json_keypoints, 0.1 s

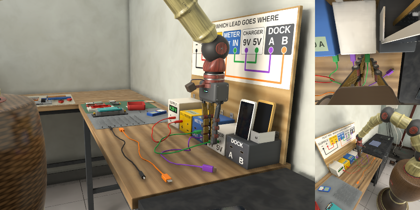R 527 -457 62, 0 0 -100, -57 -82 0, 16. Base. Camera -234 -738 328, 83 53 -20, 54 -84 0
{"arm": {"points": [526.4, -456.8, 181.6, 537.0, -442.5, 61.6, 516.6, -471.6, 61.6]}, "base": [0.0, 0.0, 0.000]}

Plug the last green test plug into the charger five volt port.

{"arm": {"points": [531.8, -460.5, 184.0, 539.3, -453.7, 64.0, 527.9, -470.1, 64.1]}}
